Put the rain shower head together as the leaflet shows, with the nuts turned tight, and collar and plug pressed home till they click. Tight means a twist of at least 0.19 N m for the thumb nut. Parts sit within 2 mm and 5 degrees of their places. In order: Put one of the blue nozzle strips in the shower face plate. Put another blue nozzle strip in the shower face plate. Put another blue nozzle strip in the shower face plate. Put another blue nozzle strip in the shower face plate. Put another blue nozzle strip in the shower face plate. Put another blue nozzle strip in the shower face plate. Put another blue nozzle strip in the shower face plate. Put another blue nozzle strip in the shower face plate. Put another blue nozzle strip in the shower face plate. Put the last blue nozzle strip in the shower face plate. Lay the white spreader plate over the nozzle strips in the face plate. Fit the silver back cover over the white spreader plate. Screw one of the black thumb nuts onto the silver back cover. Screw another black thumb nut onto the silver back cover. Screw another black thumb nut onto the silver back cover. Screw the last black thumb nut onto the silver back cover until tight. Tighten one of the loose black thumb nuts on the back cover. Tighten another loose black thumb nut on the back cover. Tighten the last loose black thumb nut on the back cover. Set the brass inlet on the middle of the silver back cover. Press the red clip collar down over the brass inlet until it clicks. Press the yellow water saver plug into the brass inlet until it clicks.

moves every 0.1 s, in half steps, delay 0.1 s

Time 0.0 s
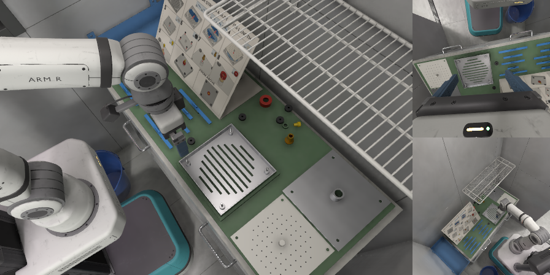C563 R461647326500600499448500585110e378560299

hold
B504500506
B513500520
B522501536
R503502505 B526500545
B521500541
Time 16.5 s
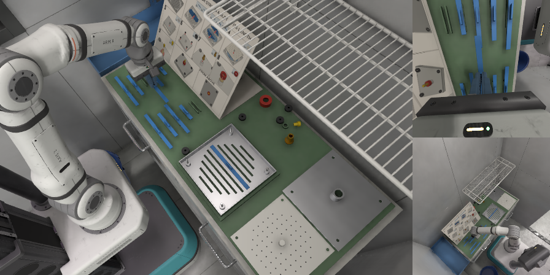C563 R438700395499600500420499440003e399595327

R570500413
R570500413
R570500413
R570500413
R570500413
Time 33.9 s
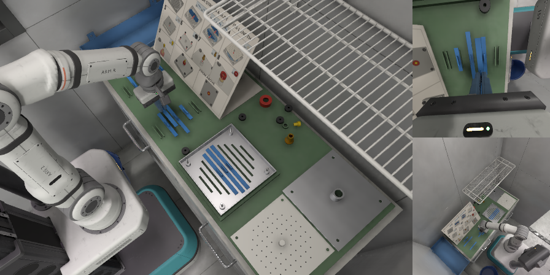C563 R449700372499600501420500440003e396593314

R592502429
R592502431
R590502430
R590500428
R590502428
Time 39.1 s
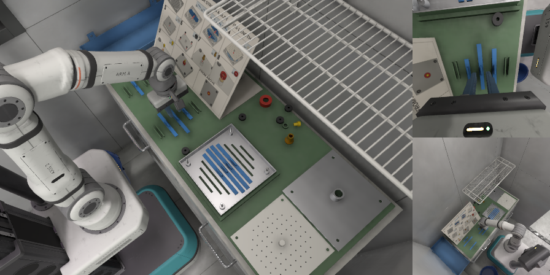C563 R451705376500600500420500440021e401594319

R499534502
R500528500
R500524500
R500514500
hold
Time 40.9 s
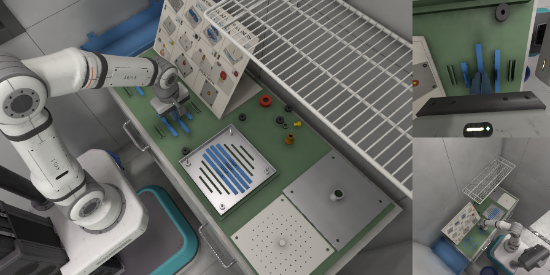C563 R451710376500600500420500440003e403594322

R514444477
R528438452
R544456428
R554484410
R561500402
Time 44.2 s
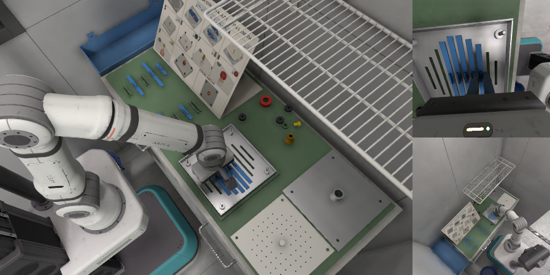C563 R482713323500600500420500440009e413595311

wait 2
R500484500
R497468503500500500512
R483460528
R468464559
R455478582
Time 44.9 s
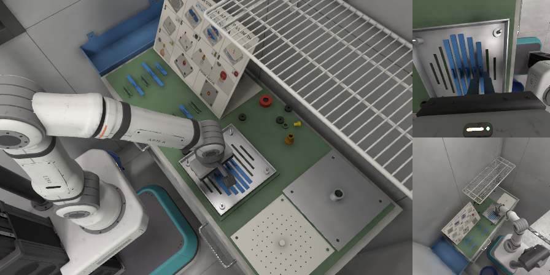C563 R480707327500600500420500440018e407594311

R450490591
R447498594
R446498596
R445498598
R445498598
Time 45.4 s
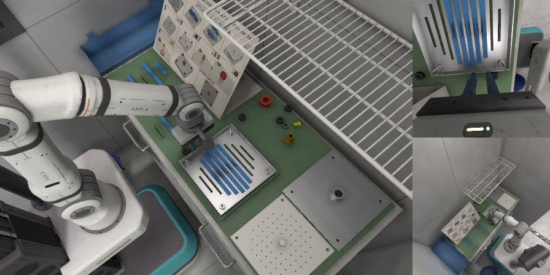C563 R467704351500600499420500440021e401593314

R445498598
R446498596
R448498597
R446498596
R445498598
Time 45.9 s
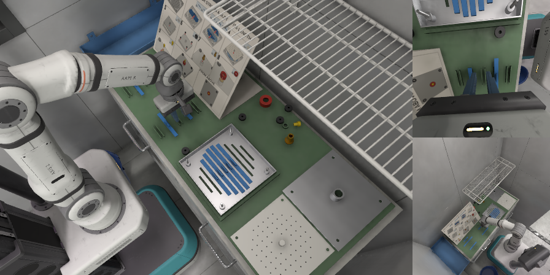C563 R452703379500600499420500440021e401594321

R445500598
R445500598
R446498596
R446498596
R448500597
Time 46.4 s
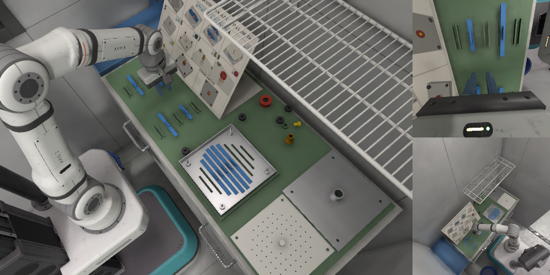C563 R439703401501600499420500440021e402597333

R449500595
R451498587
R462498567
R475500545
R489500522
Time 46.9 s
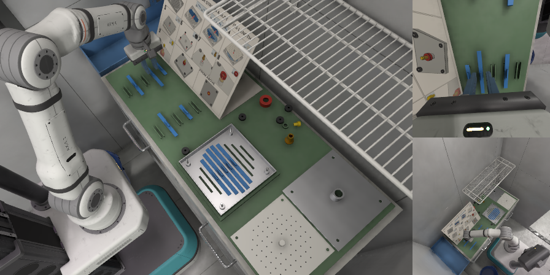C563 R427702423500600500420500440021e402601346

hold
hold
hold
R500514500
R498530499
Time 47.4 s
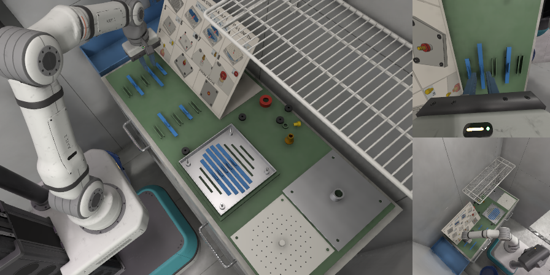C563 R427703424500600500420500440021e402601347

R498538499
R498534499
R500528500
R500522500
R500512500
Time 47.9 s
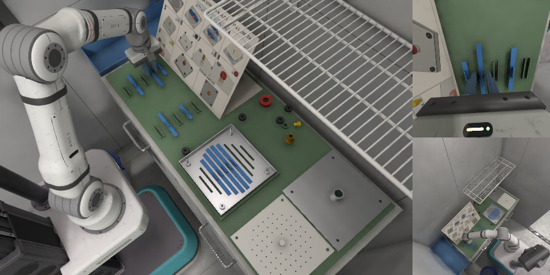C563 R427712424500600500420500440021e403603350

hold
hold
R500500500500500500478
hold
hold
hold
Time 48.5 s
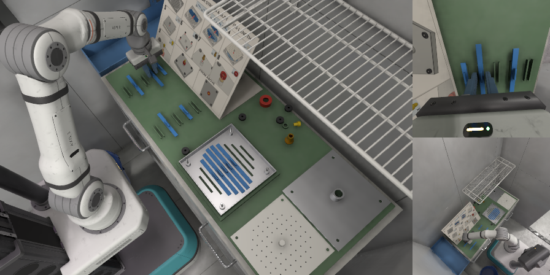C563 R427712424500600500420500440010e403603351

hold
hold
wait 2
R500484500
R503466497
R514444481
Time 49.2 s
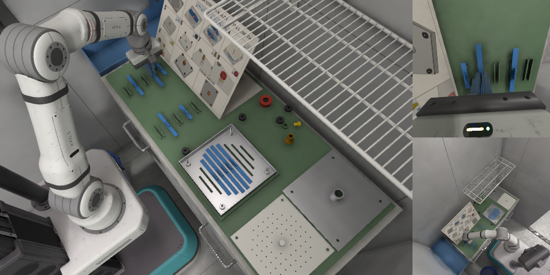C563 R427710424500600500420500440003e403602349

R531438462
R551454441
R564482424
R571498418
R571500416
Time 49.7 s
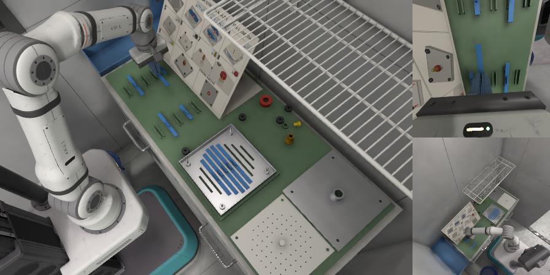C563 R440700408499600501420500440003e404598336

R571498416
R573500416
R573500416
R573500416
R572500414
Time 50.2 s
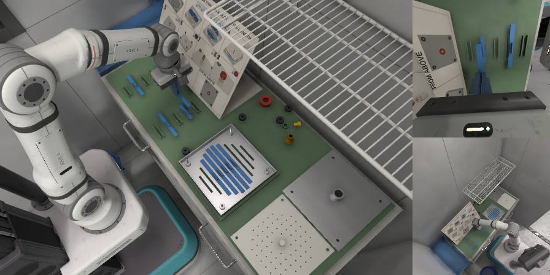C563 R459700386499600501420500440003e406595326

R571500416
R571500416
R571500416
R574500414
R574500414
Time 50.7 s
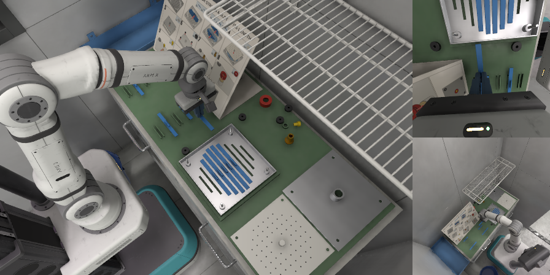C563 R475700366499600501420500440003e411595321

R573500416
R573500416
R571500418
R567504421
R554518437
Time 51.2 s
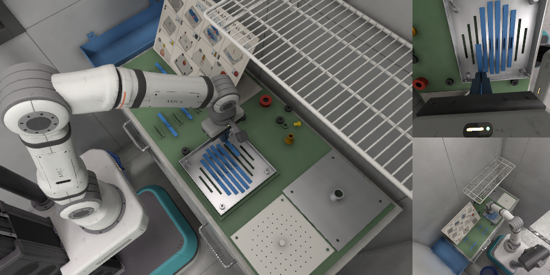C563 R494700345499600501420500440003e419597317

R539534458
R519540479
R507536492
R501520498
hold
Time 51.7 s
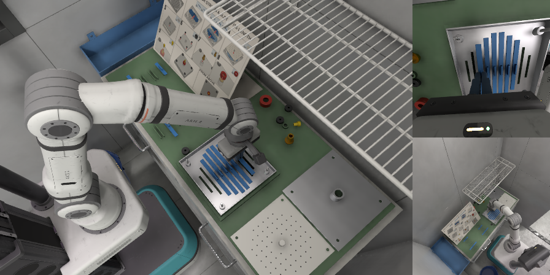C563 R500708337499600500420500440003e426600317

R500500500
hold
R500502500
R500508500
R502514501
R501514503
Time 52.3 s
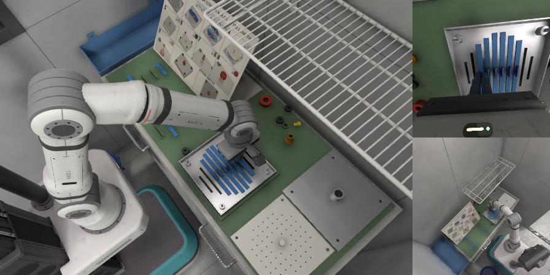C563 R501711337499600500420500440003e427600317

R499512502
R498512499
R501510498
R500506500
hold
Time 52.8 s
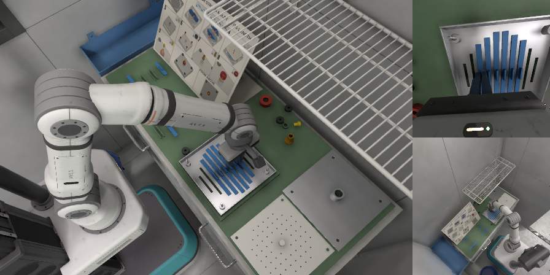C563 R501713337500600500420500440003e428601317

R500500500
hold
R500500500500500500510
R500500500500500500507
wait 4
R500486500
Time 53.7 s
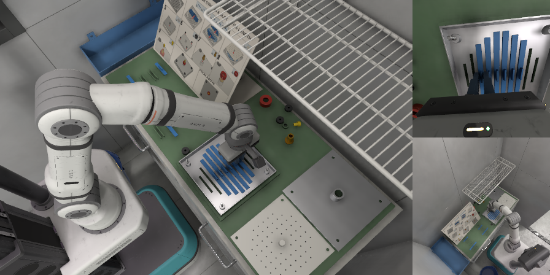C563 R501713337500600500420500440009e428601317

R495470503500500500512
R474460515
R448460530
R428472542
R415486550
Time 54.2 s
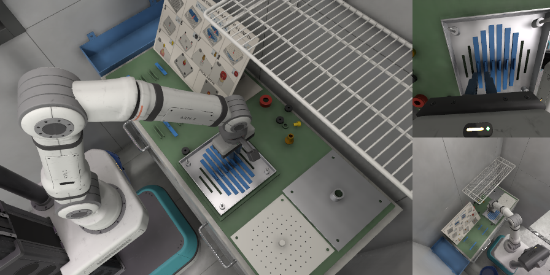C563 R493705341500600500420500440021e418597317

R410494553
R408496552
R408496552
R410496553
R410494553
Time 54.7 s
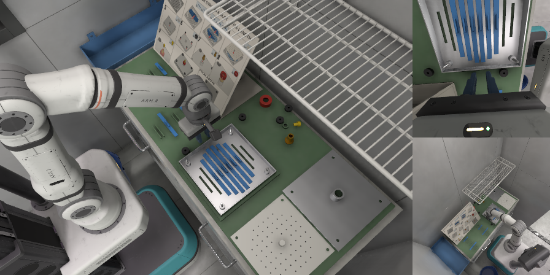C563 R470704355500600500420500440021e403593315

R410494553
R410494553
R417496549
R438498537
R461498523
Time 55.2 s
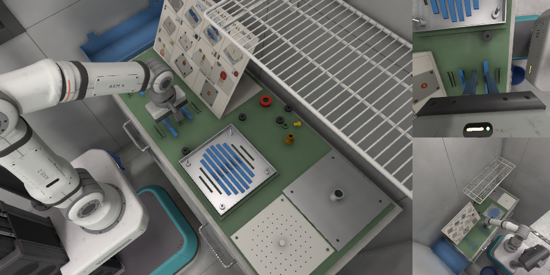C563 R446702368501600500420500440021e394592312

R482498511
hold
hold
hold
R499516502
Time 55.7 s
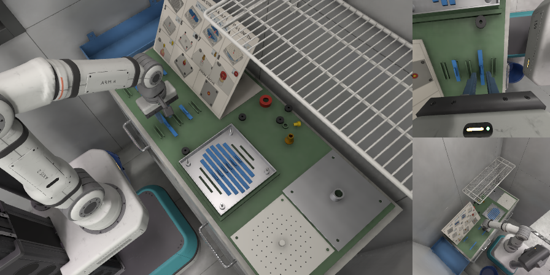C563 R444702370500600500420500440021e394592312

R497530501
R497538501
R497534501
R499528502
R500524500
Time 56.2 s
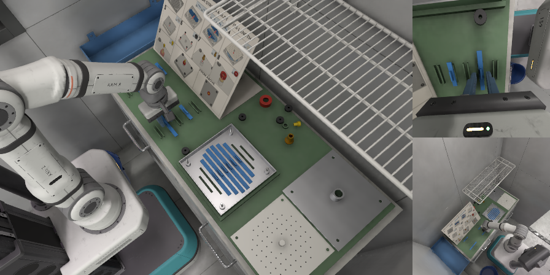C563 R443711370500600500420500440021e397593316

hold
R500504500
hold
R500500500500502500478
hold
hold
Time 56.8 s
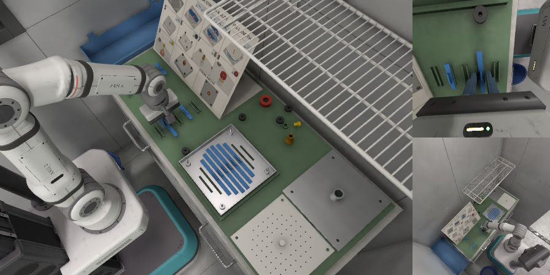C563 R443712370500600500420500440021e398593317

hold
hold
hold
hold
hold
R500484500
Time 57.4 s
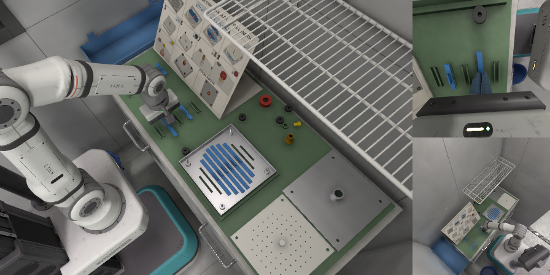C563 R443712370500600500420500440003e398593317

R501466498
R512446483
R527438462
R547454437
R559482420
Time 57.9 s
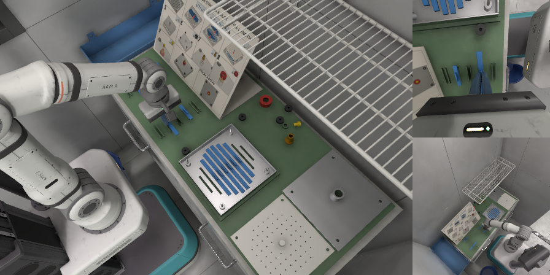C563 R450700361499600501420500440003e392592309

R564498411
R563500409
R563500409
R565502409
R565502409
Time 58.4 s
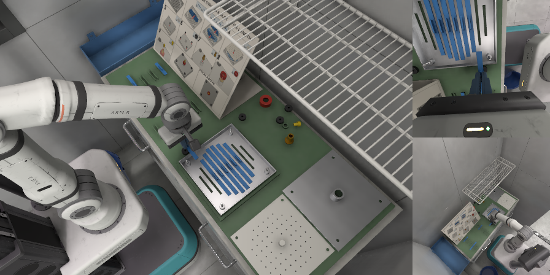C563 R465700340499600501420500440003e394592309

R561504415
R547520433
R534536454
R518542476
R505536491
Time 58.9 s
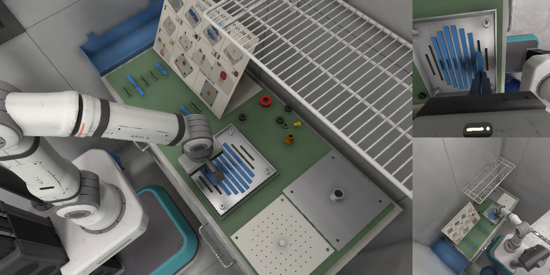C563 R476707324499600500420499440003e403593309

R501522498
R500508500
hold
hold
R504502493
R509506486
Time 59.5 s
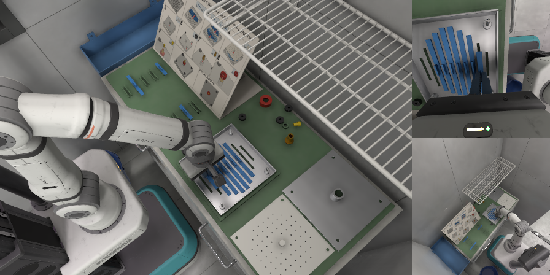C563 R476709324500600500420500440003e405593310

R512508483500498500500
R514510483
R509510490
R503510497
R500510500
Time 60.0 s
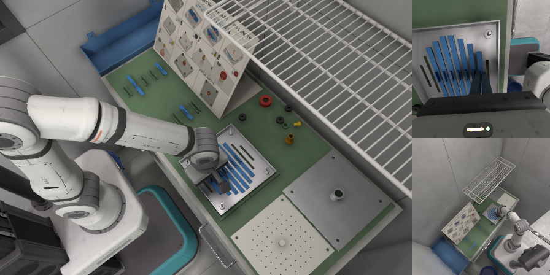C563 R479711321499600500420500440003e409594310

R500510500
R500508500
hold
hold
R498502499500500500510
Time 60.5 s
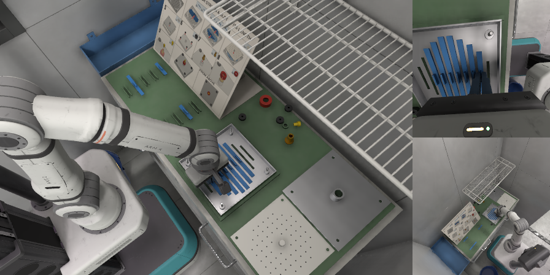C563 R479713321500600500420500440003e410594310

R498502499500500500507
hold
R500500500
hold
hold
R500500500
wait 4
R500484500
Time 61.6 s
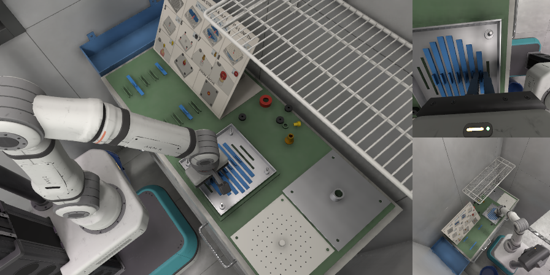C563 R479713321500600500420500440009e410594310

R497468503500500500512
R482452524
R465448550
R450458570
R440474582
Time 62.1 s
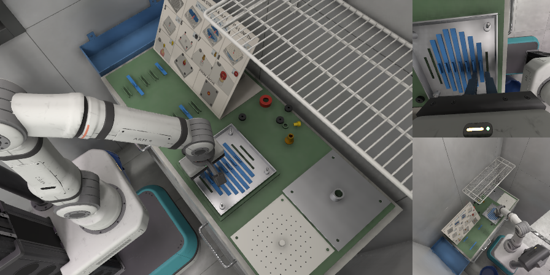C563 R474703328500600500420500440021e398593309

R436490589
R433498590
R436500589
R436502589
R433502590
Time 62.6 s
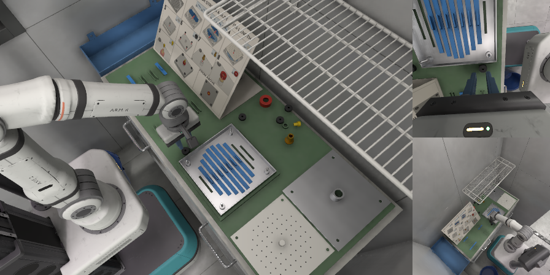C563 R457701350500600499420500440021e392592309

R433502590
R433502590
R435504591
R435504591
R433504590
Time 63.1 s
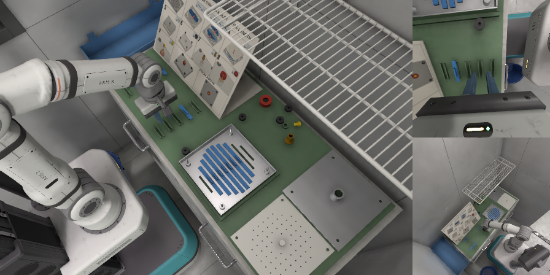C563 R439701376501600499420500440021e394592313

R433504590
R435502591
R435502591
R433504590
R435504586
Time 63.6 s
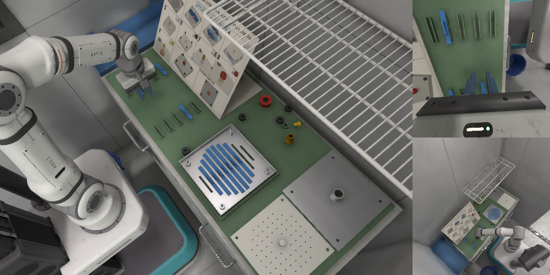C563 R423702397501600499420500440021e396594326

R441504580501502503500
R455502563
R469502543
R485502520
hold
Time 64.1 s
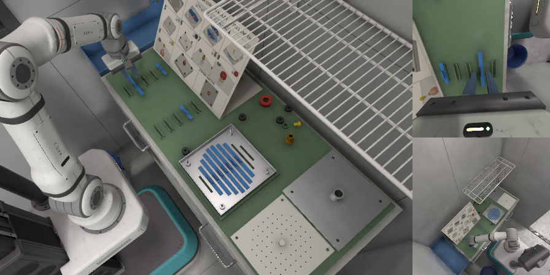C563 R411702413500600500420500440021e395596335

hold
hold
R500514500
R500530500
R500538500
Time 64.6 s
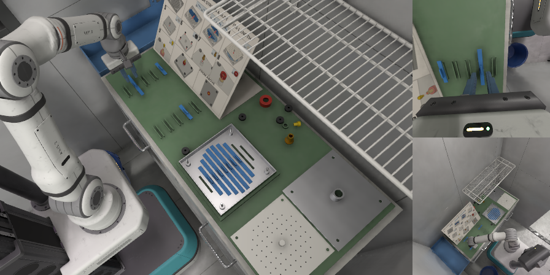C563 R411707413500600500420500440021e395597337

R501534498
R501528498
R500522500
R500512500
R500504500
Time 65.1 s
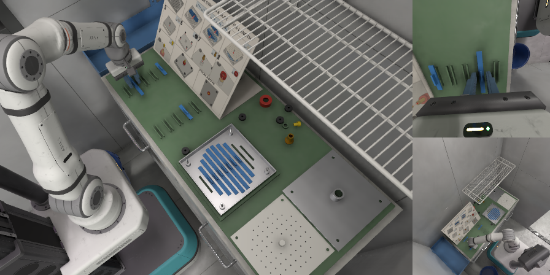C563 R411712413500600500420500440021e396598341

hold
R500500500500500500478
hold
hold
hold
hold
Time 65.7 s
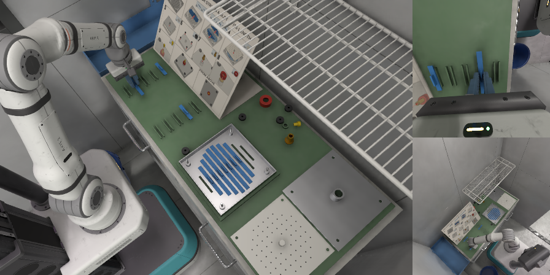C563 R411712413500600500420500440004e396598341

hold
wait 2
R500484500
R503466499
R517446487
R537438470
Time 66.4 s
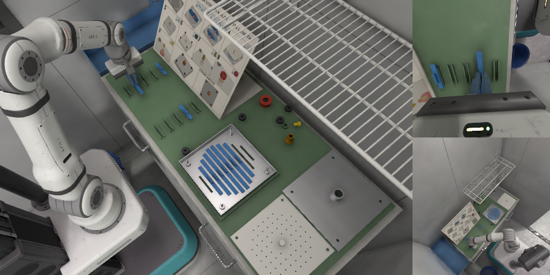C563 R413706412500600500420500440003e396597337

R561454453
R578480441
R586498435
R589500432
R589500432
